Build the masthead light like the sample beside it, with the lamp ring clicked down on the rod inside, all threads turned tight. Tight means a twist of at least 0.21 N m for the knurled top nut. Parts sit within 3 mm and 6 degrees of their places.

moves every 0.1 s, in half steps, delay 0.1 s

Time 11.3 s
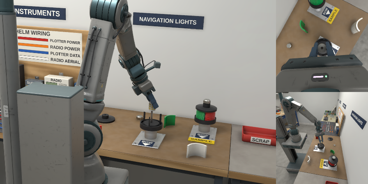C516 R521614593547587516532500405026e479514512

R501520502
R500538500
R500550500
R500554500
R501550502
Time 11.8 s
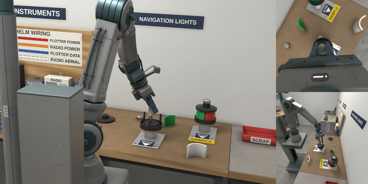C516 R521621593547587516532500405026e484515515

R500542500
R500532500
R498524501
R500530500
R500534500
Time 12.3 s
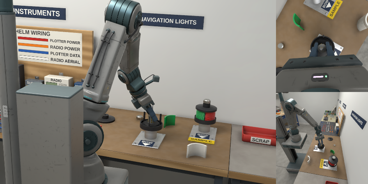C516 R521628593548586516532500405026e489518520

R500538500
hold
hold
hold
hold
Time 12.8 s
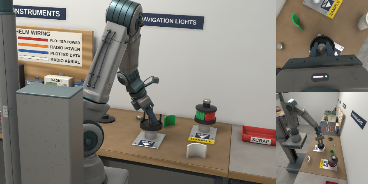C516 R521630593549586516531500405026e490518521

R500518500
R500510500
R500504500
R500496500
hold
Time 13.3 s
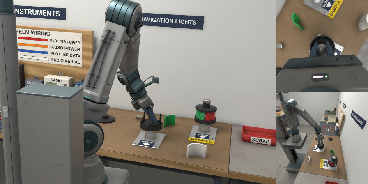C516 R521630593549586516532500405025e489518521

hold
hold
R499494503501500502513
hold
hold
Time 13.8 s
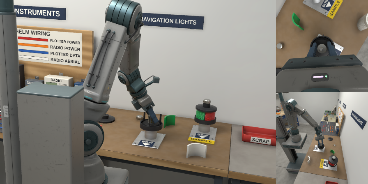C516 R521629593548586516532500405038e489518520

R499502498
R501492497
R499476498
R498458501
R497444499500502500500
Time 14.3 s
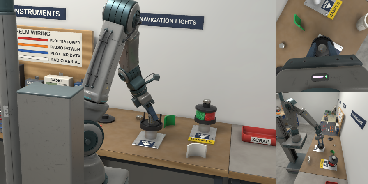C516 R521626593547587516532500405038e487517519

R488450497499514503500e473490479
R470472492499534507500
R449494488498556514500
R428502486500574520500
R413504482503586521500
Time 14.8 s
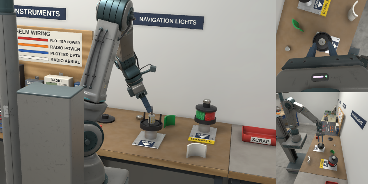C516 R513618591544590502504500400038e482515517

R409504482505592522500
R406504485508594523488
R407504487512594521500
R405502488514594518500e486496498
R406500490517594514500
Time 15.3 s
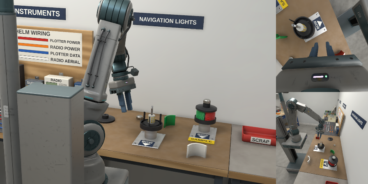C516 R490619587520596482431501428026e482517522

R406508492521594513500
R410522494522594510500
R413540497522590505500
R422562498521584502500
R436566498518568501500
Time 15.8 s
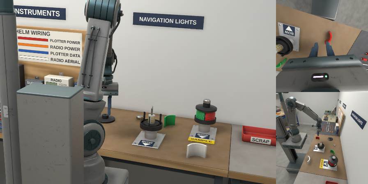C516 R467624585501600493400501500026e474514519

R455552498512548501500
R476530500507528501500
R491512500
hold
hold
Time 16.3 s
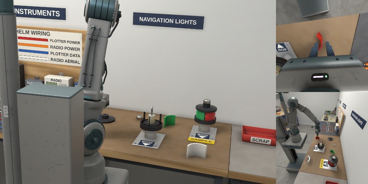C516 R459634585500600500405500530026e472515522

hold
R500500500
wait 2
R501510502500502500500
R503520503
R504536505500502500500
R503546503500502500500
R501542502
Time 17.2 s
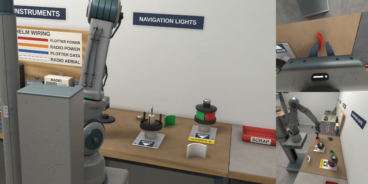C516 R460637585500600500405500531026e475516525

R501528502
R500514500
hold
hold
hold
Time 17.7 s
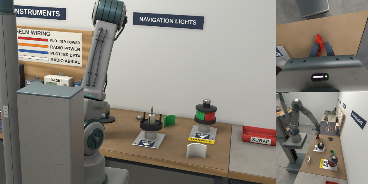C516 R460644585500600500405500532026e477518531

R502498499500500500480
hold
R500500500
hold
hold
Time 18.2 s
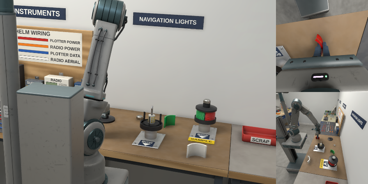C516 R460644585500600500405500532007e477518531

hold
R502484499500498500500
R506466499500494500500
R522436499500478500500e489480446
R539414498500458500500e479476428
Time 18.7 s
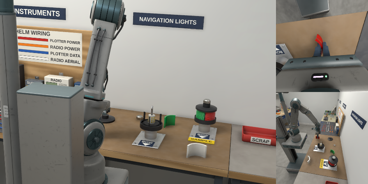C516 R460639585500600500404500529007e476517528

R558404498499436498500
R568404496499422498500
R575406497499414498500
R580406497500410500500
R582408496500406500500
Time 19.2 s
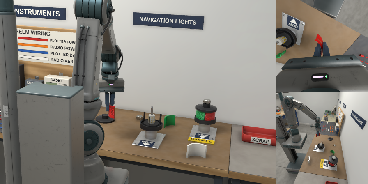C516 R476616585500600500405500469007e467512511

R583408495499402498500
R585426495499400498500
R586452496499400498500
R589478497497400499500
R588492496497400499500
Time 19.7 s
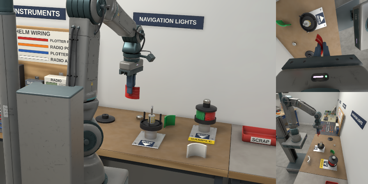C516 R497598585500600500460500408007e463511507

R586500496499400498500
R586506496499400498500
R582518496499406498500e564512506
R575538497500414500500
R557558496500434500500
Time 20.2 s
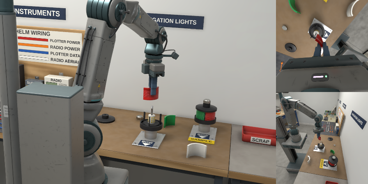C516 R518599584500600499542500409007e477513511

R537572499500456500500
R516568502500476500500
R505550502502490499500
R500526500
R499510498
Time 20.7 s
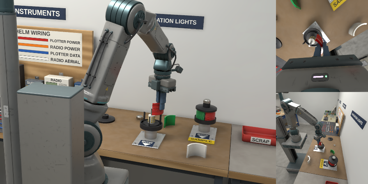C516 R525614584499600500566500425007e491517513

hold
hold
hold
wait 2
R497508499500504500500
R496520500500508500500
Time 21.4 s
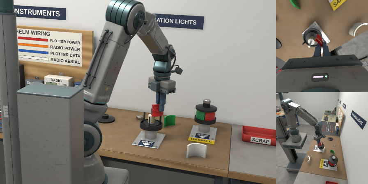C516 R525615584500600500566500425007e491517513

R495536502
R492546506500504500500
R492544506
R495534504500502500500
R497524503
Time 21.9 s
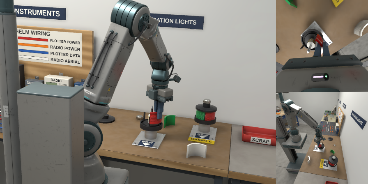C516 R524624585500600500563500422007e494519516

R499518503
R498514501
R500510500
hold
hold
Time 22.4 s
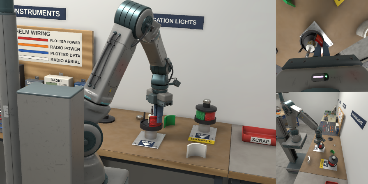C516 R524628585500600500562500422007e497520517

hold
R500500500500500500510
hold
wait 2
R500490500
R500476500
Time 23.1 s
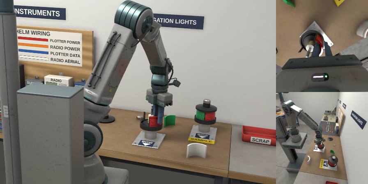C516 R524628585500600500563500422017e497520517

R499452498
R503430497500502500500
R516430486500508500500
R533452472500516500500
R558480452500528500509
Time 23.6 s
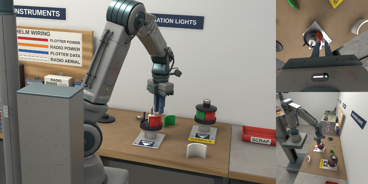C516 R525616584500600500561500421017e491517514

R579500436498538501500
R592520426500544500500
R598546421500548500500
R594566421500546500500
R588580428500544500500
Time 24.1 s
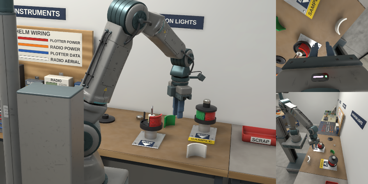C516 R544618569500600500532500405026e494518509

R570574440499534498500
R547556459499524498500
R525530478499514498500
R511512491
hold
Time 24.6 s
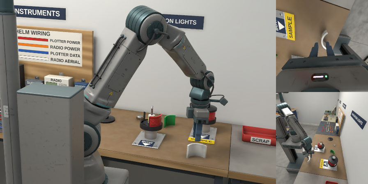C516 R560633556500600500505500400026e506523508

hold
hold
hold
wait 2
R498508501
R497520503
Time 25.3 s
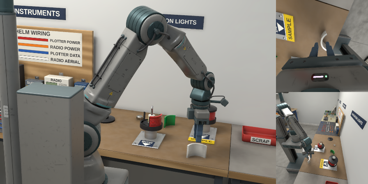C516 R560633556500600500505500400026e507523508

R495536504
R495546504
R496542500
R497530499e519512498
R500514500
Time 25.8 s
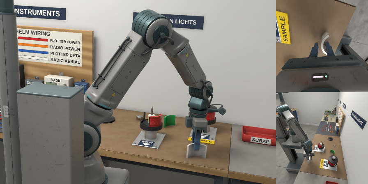C516 R559642556500600500505500400026e511526510

hold
hold
R498498501500500500481
hold
R500500500
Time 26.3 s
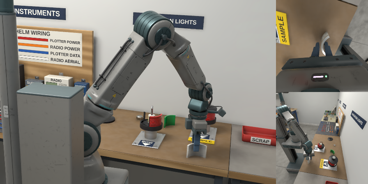C516 R559643556500600500505500400007e512527510

hold
hold
R500500500500500500497
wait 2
R497484503
R493462508500502500500
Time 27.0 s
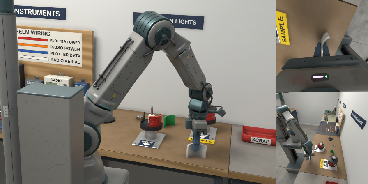C516 R559643556500600500505500400006e512527510

R479432527500506500500
R462408548500510500500
R442396572500514500500
R429392587500516500500
R423392598500518500500
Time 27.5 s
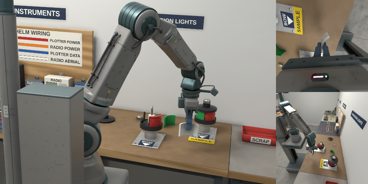C516 R550623567500600500497500400006e501521511

R421394601500520500500
R418402600501520502500
R421420597501520502500
R427464592501518502500
R434514582500516500500
